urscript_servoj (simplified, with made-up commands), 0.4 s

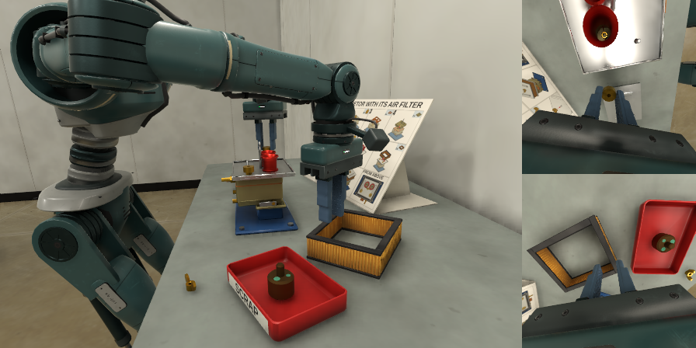R joints 82 59 -92 88 -93 82 -99, 490 -351 97, -1 0 -100, -78 -62 1, 26. L joints 105 14 -109 98 -77 73 146, 417 4 159, 0 0 -100, -92 40 0, 24. Torso joints 401. Base. Camera 342 -826 295, 6 97 -25, 100 -8 -5
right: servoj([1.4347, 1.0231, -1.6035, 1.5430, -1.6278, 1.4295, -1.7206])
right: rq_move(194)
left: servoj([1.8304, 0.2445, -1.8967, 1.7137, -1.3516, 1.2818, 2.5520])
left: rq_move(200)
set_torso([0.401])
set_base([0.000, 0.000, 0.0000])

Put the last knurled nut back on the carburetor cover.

right: servoj([1.3901, 0.9998, -1.6084, 1.4392, -1.6317, 1.3753, -2.0045])
left: servoj([1.8846, 0.0914, -1.7943, 1.7283, -1.2841, 1.3338, 2.5735])
left: rq_move(223)
